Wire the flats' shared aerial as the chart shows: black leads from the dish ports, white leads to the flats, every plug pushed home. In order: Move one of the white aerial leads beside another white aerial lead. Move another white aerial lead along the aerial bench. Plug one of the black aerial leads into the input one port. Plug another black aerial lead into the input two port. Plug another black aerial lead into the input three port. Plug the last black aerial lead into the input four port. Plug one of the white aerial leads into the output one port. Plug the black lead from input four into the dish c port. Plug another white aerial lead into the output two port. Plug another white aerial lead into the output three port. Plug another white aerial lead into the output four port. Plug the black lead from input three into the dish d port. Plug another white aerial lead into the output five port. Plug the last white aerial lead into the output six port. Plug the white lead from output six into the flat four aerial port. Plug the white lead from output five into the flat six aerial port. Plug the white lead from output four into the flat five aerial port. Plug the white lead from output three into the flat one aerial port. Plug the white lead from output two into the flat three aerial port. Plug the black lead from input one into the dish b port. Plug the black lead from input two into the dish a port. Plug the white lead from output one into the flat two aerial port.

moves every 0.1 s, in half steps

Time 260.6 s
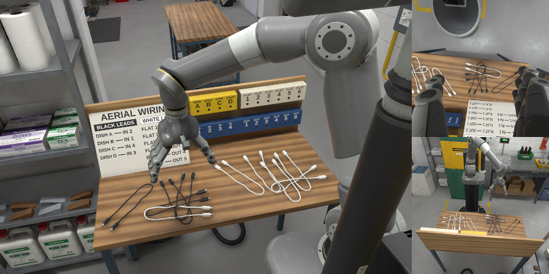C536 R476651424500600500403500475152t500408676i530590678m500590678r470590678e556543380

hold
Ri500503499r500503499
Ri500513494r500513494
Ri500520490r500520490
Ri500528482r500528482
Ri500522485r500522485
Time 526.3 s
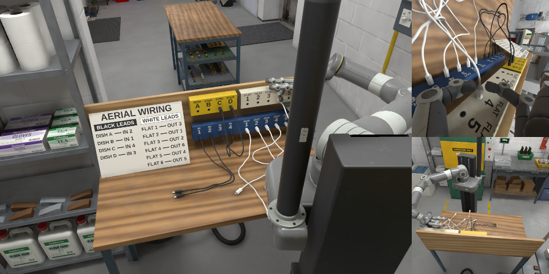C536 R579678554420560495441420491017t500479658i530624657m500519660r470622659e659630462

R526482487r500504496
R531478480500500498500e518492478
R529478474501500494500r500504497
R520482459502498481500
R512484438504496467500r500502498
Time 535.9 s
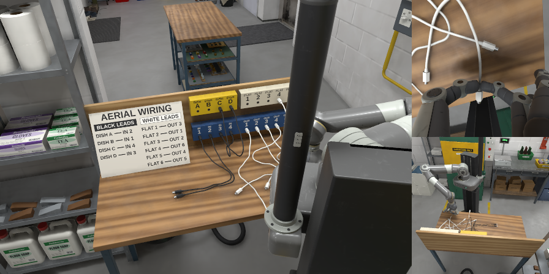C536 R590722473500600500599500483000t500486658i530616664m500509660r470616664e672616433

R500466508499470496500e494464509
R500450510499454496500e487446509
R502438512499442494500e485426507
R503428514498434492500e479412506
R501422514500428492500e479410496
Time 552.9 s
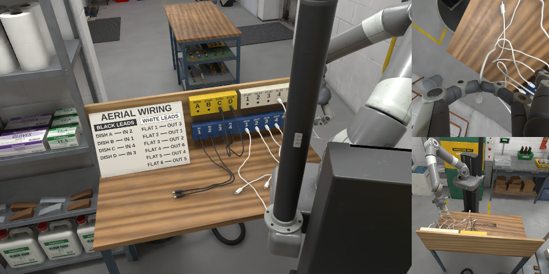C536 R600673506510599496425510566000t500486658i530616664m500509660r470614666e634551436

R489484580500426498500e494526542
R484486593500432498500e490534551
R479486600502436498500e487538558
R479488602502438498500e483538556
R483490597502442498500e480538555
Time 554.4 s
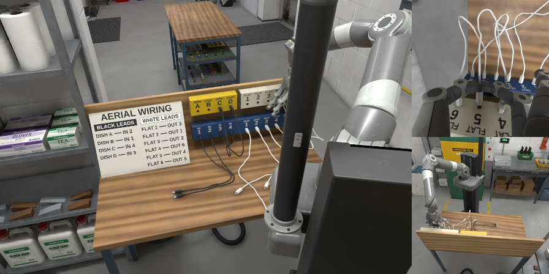C536 R593679550511599507403512478000t500486658i530616664m500509660r470614666e627573464

hold
hold
hold
hold
R497498505491502498500
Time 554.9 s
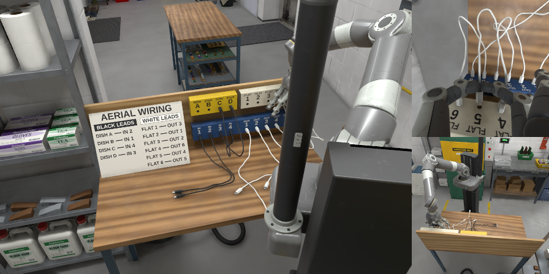C536 R593679550511599507403512478000t500486658i530616664m500509660r470614666e627573464

R494498509485502497500
R493500514489500498500
R498500513
R500500508
R498502509502500500500e501512506
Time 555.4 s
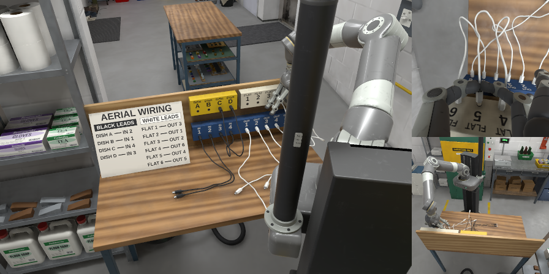C536 R592679553512599500403512478000t500486658i530616664m500509660r470614666e622576468

R496500511506496501500e508504498
R496496511511492502500e513494491
R494492511511492502500
R494494513509494502500
R495496515
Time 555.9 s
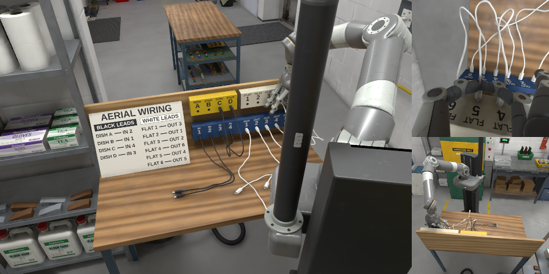C536 R591678555511599507404512474000t500486658i530616664m500509660r470614666e625576467

R497498515t500504498m500494497
R495498517t500505497i500499501m500493496r500505496
R494498520i500498502
Ri500497502m500492496r500504497
Rt500506497i500496502m500491495r500503498
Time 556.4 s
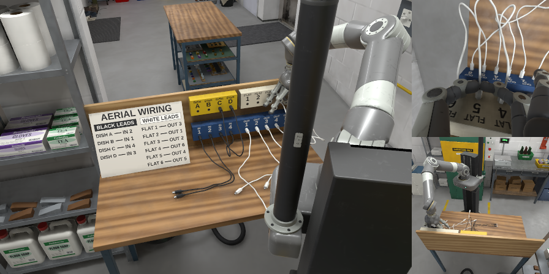C536 R591678557511599508404512474000t500486658i530614665m500509660r470615665e624577468

R496496511
Rt500507496i500498502m500489494r500500499
R497498507i500498502m500489493r500499501
R496498503t500508495i500497502m500488493r500497502
R498498498t500509495i500496502m500487492r500494504
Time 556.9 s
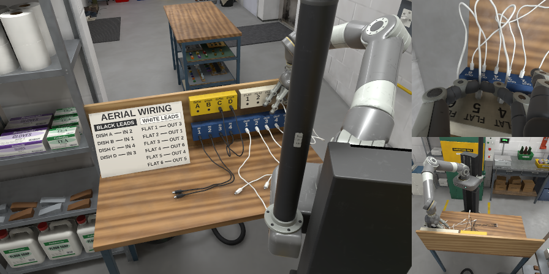C536 R591678557511599508404512474000t500486659i530610668m500509660r470617664e624577468

R497498496i500497502m500486492r500497502
R497498496500498500500
Rt500510494i500497502m500485491
Rt500511493m500484490r500504497
Rt500512493i500496502m500483489
R500500498r500505496
Rt500507494i500504498m500490492
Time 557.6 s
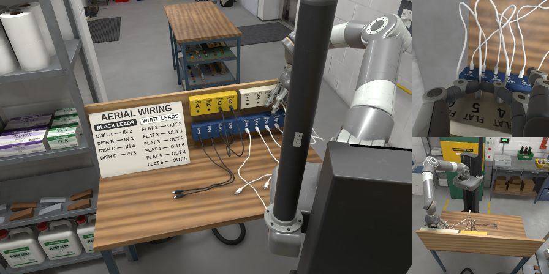C536 R591678557511599508404513473000t500486659i530604672m500509661r470609670e624576467

Rt500499498i500514491m500501497r500513490
Rt500493500i500518487m500509499r500511491
R500498498t500492500i500515489m500511500r500510492
Ri500510492m500511501
Rm500509502r500505496
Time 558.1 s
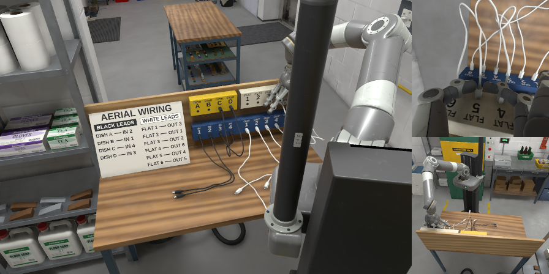C536 R591678556511599508404512473013t500480658i530624658m500517659r470616664e625576467

Rt500499499i500501499
R498498498r500505496
R497482496m500504501r500505496
R496466493500502500500r500505495
R496462482500510500500t500500501m500498500r500504496
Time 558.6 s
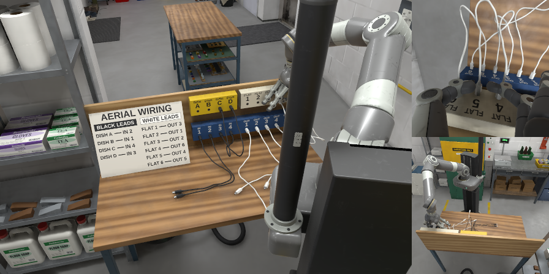C536 R590674556510599508404512474021t500479657i530624657m500523661r470622660e624574466

R496466468500520500500r500504496
R492480451498538500500m500496500e506472476
R489494435498556500500e505472475
R487500423498568502500e504466471
R487498415498574502500e504464467
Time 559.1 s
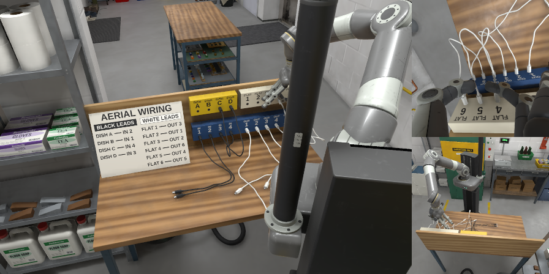C536 R588670541512599504402511516017t500479658i530624657m500519661r470621660e625565458

R487498413498576502500e504464467
R486500419498576502500r500505496e502468467
R484498428498576502500e500472471
R481498436498576502500r500503497e500478478
R480500449498576502500
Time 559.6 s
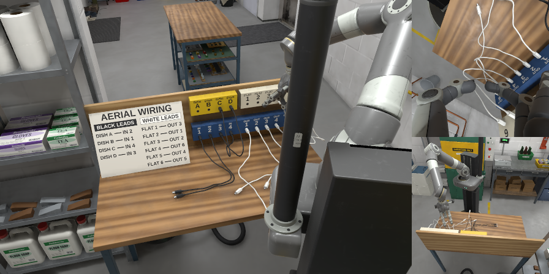C536 R583669519510599496438510578017t500479658i530624657m500519661r470625657e626555449

R476500462500576502500
R474500473501576504500
R473500477501574504500e494490491
R474500481500576502500e493490493
R472500483502576502500e488486490
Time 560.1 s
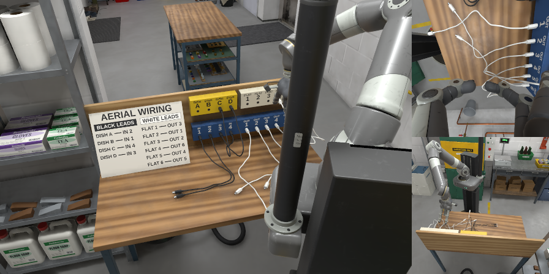C536 R576669511503600492507508599017t500479658i530624657m500519661r470625657e622551446

R472502481502576502500e486484489
R471504479502576502500e483482487
R473512477504574501500e479482488
R475526474504574499500e476484493
R475540468504574499500e473488499
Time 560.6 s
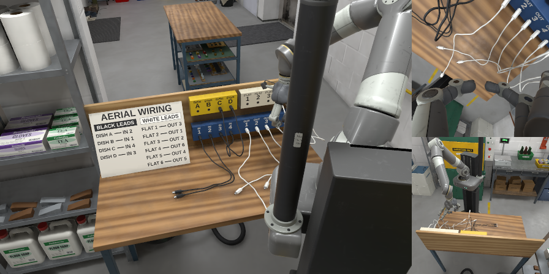C536 R568673505498600495572505569017t500479658i530624657m500519661r470625657e616546444

R477554466504572499500e454484503
R478564463502568500500e447488509
R478570462502564500500e453500518
R482574461504562497500e456506525
R484574460504560497500
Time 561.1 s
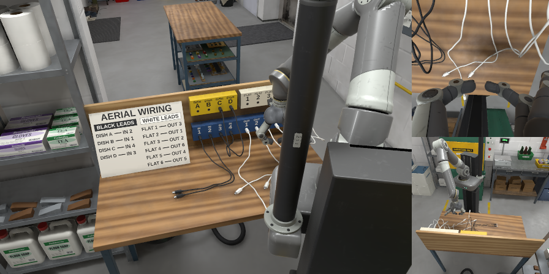C536 R562691495498600498599502511017t500479658i530624657m500519661r470625657e604546449

R482574461502558498500
R482574461502558498500
R482570463502556498500
R486552470502544498500
R492534481502528498500e439510510
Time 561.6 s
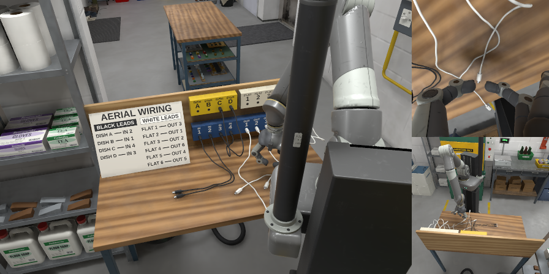C536 R557710485499600499592501460017t500479658i530624657m500519661r470625657e586551458

R498516492502514498500
R500504498
hold
hold
hold
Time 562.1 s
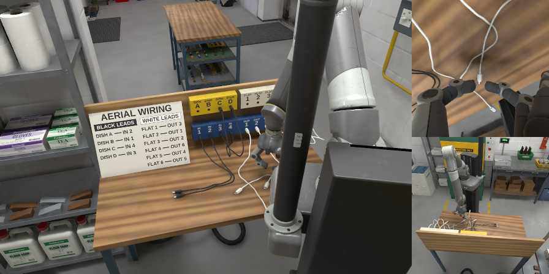C536 R557713484500600500589500454017t500479658i530624657m500519661r470625657e581551458

Re485498497
Re470494492
Re467494490
Re470496492
Re470496492
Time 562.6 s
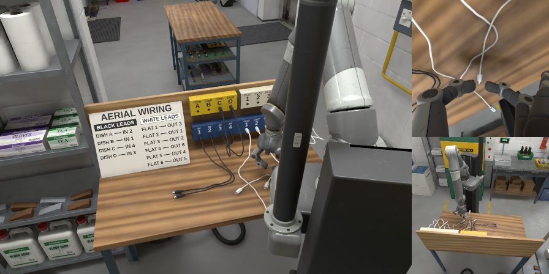C536 R557713484500600500589500454017t500479658i530624657m500519661r470625657e575550456

Re470498492
Re472498491
Re474498491
Re474500493
Re474500493
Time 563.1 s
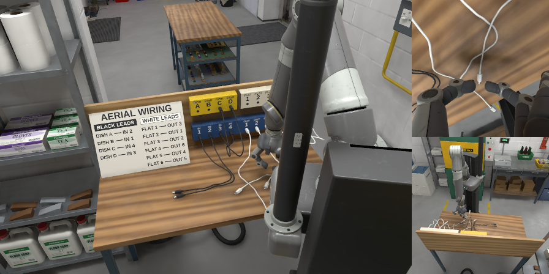C536 R557713484500600500589500454017t500479658i530624657m500519661r470625657e567550454

Re474500491
Re474500491
Re474500491
Re472502491
Re472502491
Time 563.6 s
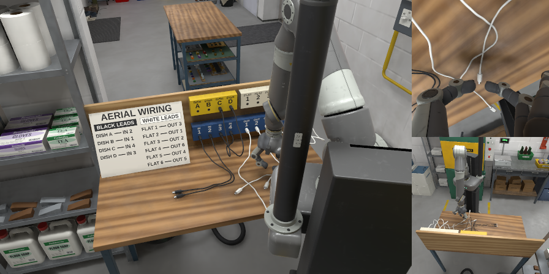C536 R557713484500600500589500454017t500479658i530624657m500519661r470625657e560550452

Re472502491
Re469504490
Re467504488
Re467506488
Re465506489
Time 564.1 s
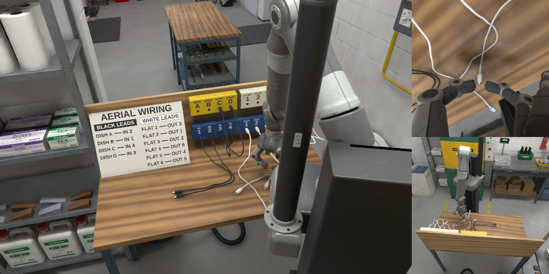C536 R557713484500600500589500454017t500479658i530624657m500519661r470625657e552551449

Re463508487
Re460510485
Re456514482
Re451516481
R500500498e449518480
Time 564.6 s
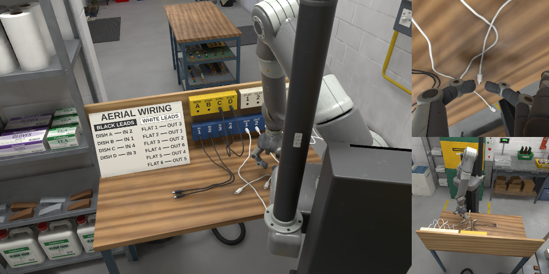C536 R557713484500600500589500454017t500479658i530624657m500519661r470625657e540554445

Re447522480
Re444526476
Re444530476
hold
Re489508494
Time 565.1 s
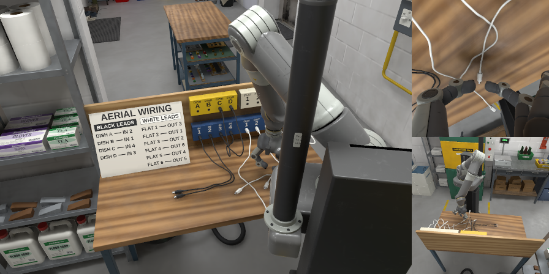C536 R556713484500600500589500454017t500479658i530624657m500519661r470625657e527560440

R502500502
hold
hold
R500522500
R500544500
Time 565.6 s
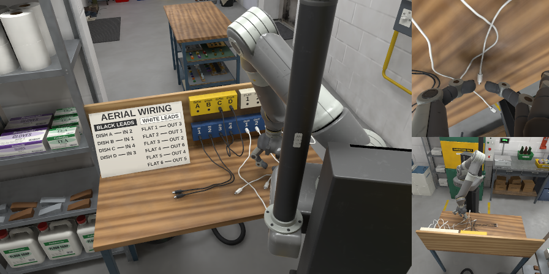C536 R556714484500600500589500454017t500479658i530624657m500519661r470625657e526562441

R502558502
R502560502
R502550502
R500538500
R500530500
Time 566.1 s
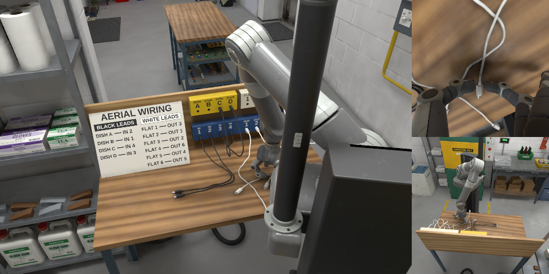C536 R557729485500600500589500454017t500479658i530624657m500519661r470625657e526572451

R500526500
R500516500
R500504500500502500500
hold
hold
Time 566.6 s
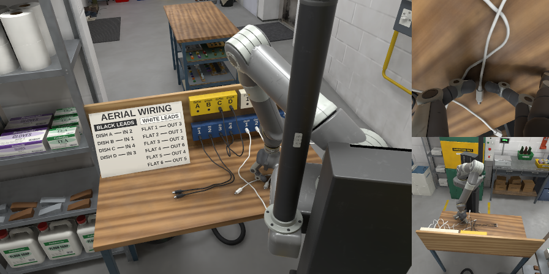C536 R557733485500600500589500454017t500479658i530624657m500519661r470625657e526575453

hold
hold
hold
hold
Rt500504500m500495500
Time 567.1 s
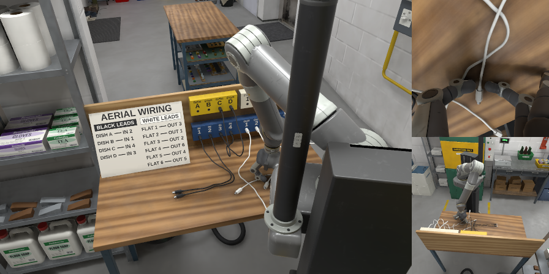C536 R557733485500600500589500454017t500479658i530624657m500519661r470625657e526575453

Rt500505500
Rm500494500
Rt500504500m500494500
Rt500504500m500494500
Rt500504500m500494500
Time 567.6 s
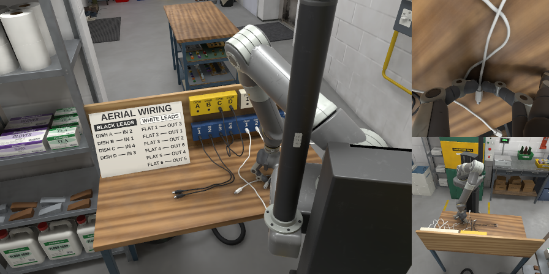C536 R557733485500600500589500454003t500484658i530624657m500511661r470625657e526575453

Rt500504499m500494499
Rt500503498i500499501m500494497r500499501
Rt500508494i500495505m500486491r500493506
Rt500513491i500493506m500479485
Rt500514491i500492506m500478485r500493506
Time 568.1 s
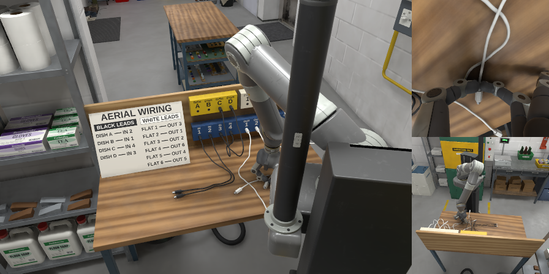C536 R557733485500600500589500454000t500486658i530620661m500508660r470620661e526575453

R500492500i500491507r500492506
R500482500i500492506r500492506
R500470500t500511494m500482489r500492506
R500462498t500509495m500485491r500492505
R500462500t500507497m500489494r500492505
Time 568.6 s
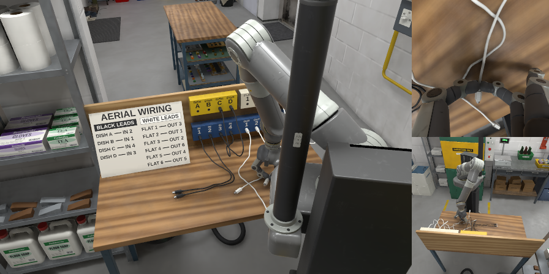C536 R557726484500600500589500454000t500486658i530608671m500508660r470610669e526570449

R500468500t500504498m500492496
R500482500t500503498i500505497m500494497
Rt500504498i500507495r500501499
Ri500507495r500503498
hold
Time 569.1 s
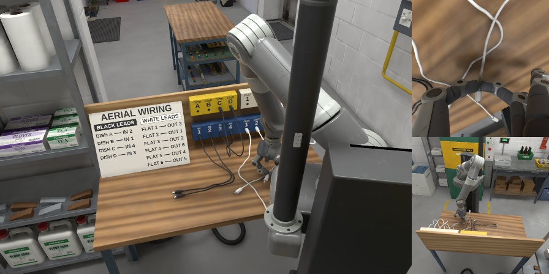C536 R557722485500600500589500454000t500485658i530613667m500508661r470605671e527567447

Rt500505497m500492495
R500498500500498500500t500506497i500499500r500499501
R499484506500486498500i500498501m500491495r500497502
R496466513498472498500t500507496i500497502m500490494r500496502
R494446520497454496500i500493505e498472468
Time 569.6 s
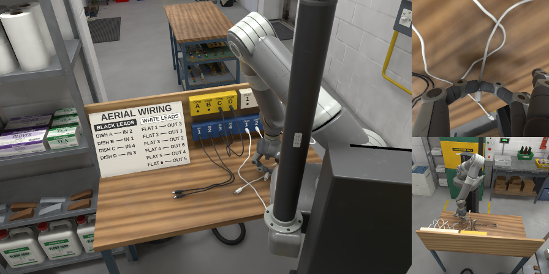C536 R556720486501600500592499461000t500486658i530613667m500508661r470605671e527564445

R493430526498440492500t500504498i500494504m500494497
R490420531498432490500i500499500r500504497
R490416531498428490500i500504497r500507496
R492418530500426490500r500509495
R492424530502424489500i500505497r500508495
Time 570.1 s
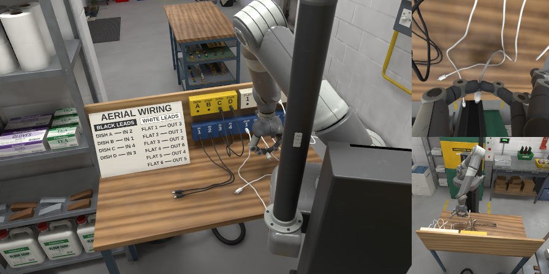C536 R554699493508600501597492521000t500486659i530610668m500509661r470608669e530552432

R491436528504426487500i500504497r500505496
R493448526506426487500r500503497
R492464522507426486500r500503498
R493476518512428487500
R493488516514428489500
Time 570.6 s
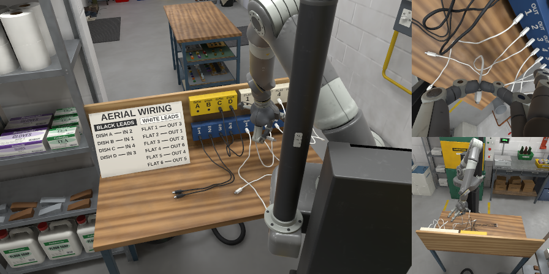C536 R552684501514597518551477583000t500486659i530615665m500509661r470616664e538543423

R495496515516430491500
R496500513517438495500
R498500511516444497500
R500500508514450497500
R499500506512462500500
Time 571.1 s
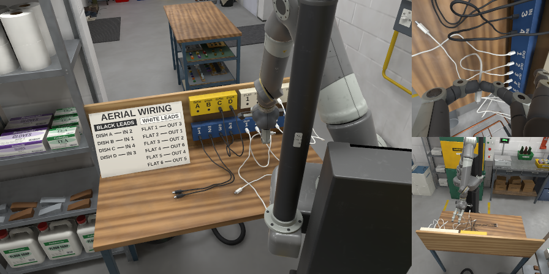C536 R551683505504593538495462593000t500486659i530615665m500509661r470616664e551537425

R499498506509470502500
R499498506509472502500
R501500506509472502500
R499500506507472503500
R500498508507472503500
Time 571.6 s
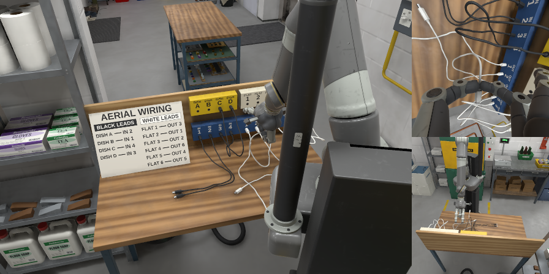C536 R550683507491589545469455584000t500486659i530615665m500509661r470616664e566534430

R500498508507472505500e559500521
R498498509507472505500
R498498511507474505500
R500498512507474505500e551506522
R499498515507468507500e556510524
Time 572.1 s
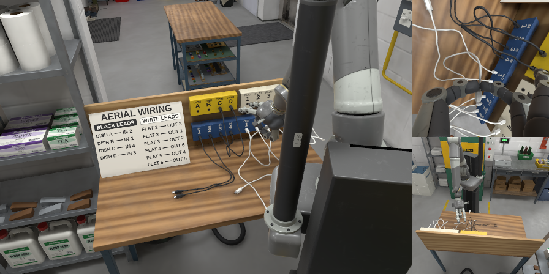C536 R549682510477585547450448569000t500486658i530615665m500509661r470616664e580535435

R497496517508464509500e560514525
R498496519508464509500e558516525
R498498521508464509500e559520529
R496496523506464511500e555522530
R497494525506464511500e534522528
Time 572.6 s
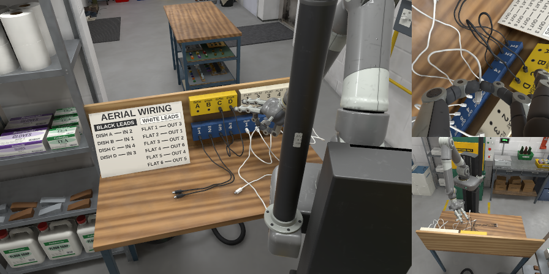C536 R548681515455579541434439544000t500486658i530615665m500509661r470616664e595539442

R497494525506464511500e510522531
R496494529505460513500e503528538
R492490540505448517500e515544554
R493488548506438519500
R496490552502438522500
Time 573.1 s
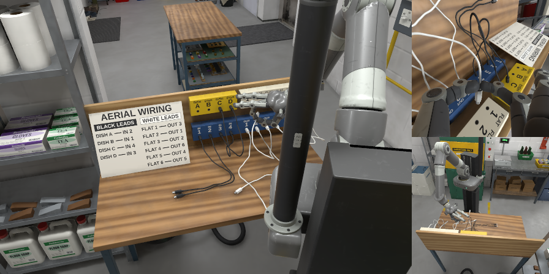C536 R545678525430569519431428507000t500486658i530615665m500509661r470616664e599549454

R491492549500444520500
R490498551499458515500
R490504551500474510500
R488508543499486506500
R491508535i500501499
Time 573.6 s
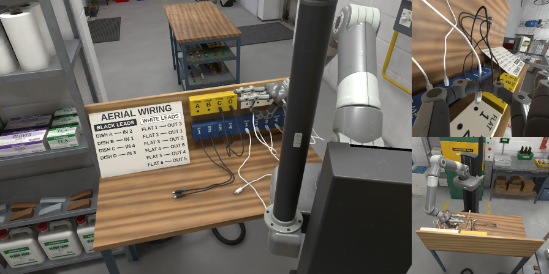C536 R543678537421560491441420485000t500486658i530615665m500509661r470616664e602569471

R494504520
Ri500499501r500498501
R500498500i500497502r500497502
Ri500496503r500496502
R500500502502500500500r500497502
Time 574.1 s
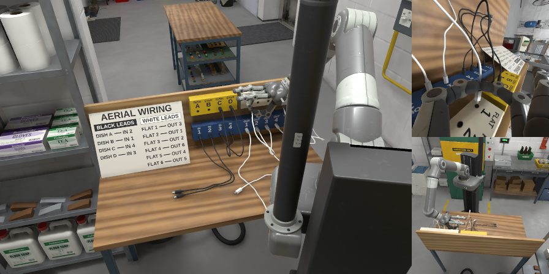C536 R542678540420560491442420485000t500486658i530613666m500509661r470613666e602571472

R500498508502492502500
R501498514502486502500
R501500516
R498500513
R496500509
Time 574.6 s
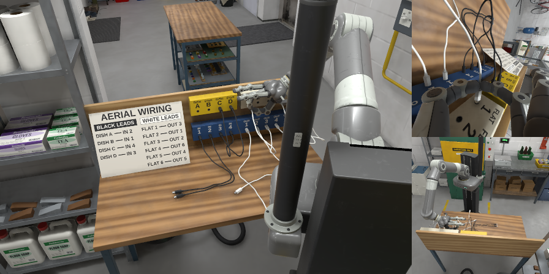C536 R543678543421560487443420480000t500486658i530612667m500508661r470611667e602575475

R496500509i500499501
R498500511502506502500
R501500514504512501500i500499500
R503498516504512501500m500493496
R502496518504510501500t500505497m500492496
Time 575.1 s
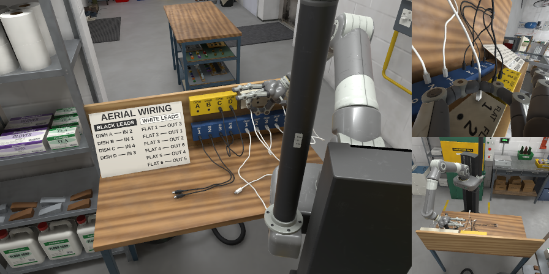C536 R542678545420559493443420482000t500486659i530610668m500508661r470611667e602575474

R500496520m500492495r500499501
R498496521t500506496m500491494
Rt500507496i500500501m500490494
R498498513m500489494
Rt500508496i500499501m500488493r500499501
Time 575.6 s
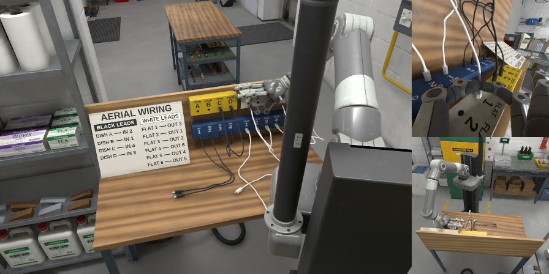C536 R542678547420559495442420483000t500486659i530611667m500508661r470610668e602575474

Rt500508495i500498501r500498501
R499498506m500487492
R500498502t500509494i500498501m500486491r500498501
R500498500i500497502m500485491r500498501
R502500498
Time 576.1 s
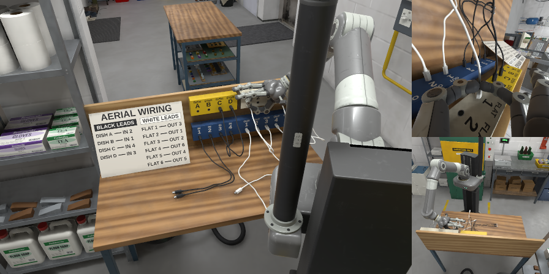C536 R542678547420559495442420483000t500486659i530608669m500508661r470608669e602574474

Rt500510494i500497502m500484490r500497502
hold
Rt500511493i500497502m500483489r500496502
Rt500512493i500496502m500482488r500496502
Ri500497501
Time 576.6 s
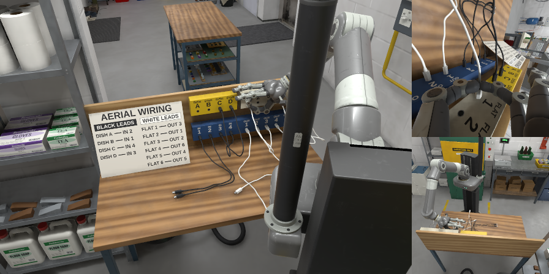C536 R542678546420559495442420483000t500486659i530604672m500508661r470603672e602574474

Rt500507495i500505497m500490492r500506497
Rt500498498i500516490m500502497r500516490
Rt500493499i500516489m500510499r500519487
Rt500492499i500515489m500511499r500515489
R500498500i500510492m500510501r500509492
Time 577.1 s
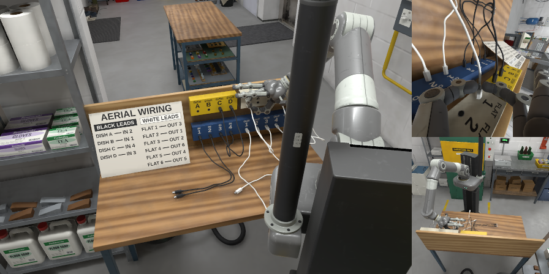C536 R542678546420559495442420483010t500482658i530618662m500515659r470620661e602574474

Rt500497500m500504500r500504496
hold
R504498497
R516490491
R528480486
